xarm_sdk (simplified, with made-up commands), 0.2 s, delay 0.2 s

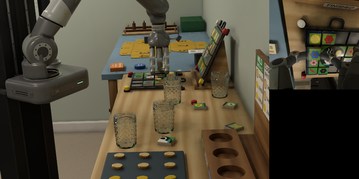R 271 510 42, 5 -6 -100, 54 -84 8, 35, tips 0 -32 158, 30 123 158, 0 27 161, -30 122 159. Base. Camera 1367 -1140 563, -58 76 -30, 81 59 -6
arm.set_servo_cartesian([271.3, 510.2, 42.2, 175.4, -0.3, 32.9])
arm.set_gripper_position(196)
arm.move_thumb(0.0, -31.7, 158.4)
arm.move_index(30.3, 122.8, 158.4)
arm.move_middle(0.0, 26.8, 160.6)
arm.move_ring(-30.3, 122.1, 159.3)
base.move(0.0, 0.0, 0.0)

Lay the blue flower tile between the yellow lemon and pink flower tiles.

arm.set_servo_cartesian([271.8, 508.8, 27.4, 174.9, -0.1, 32.9])
arm.set_gripper_position(115)
arm.move_thumb(0.0, -20.3, 152.8)
arm.move_index(30.3, 122.9, 158.3)
arm.move_middle(0.0, 7.7, 151.6)
arm.move_ring(-30.3, 122.0, 159.4)
base.move(-0.1, 0.0, 0.0)
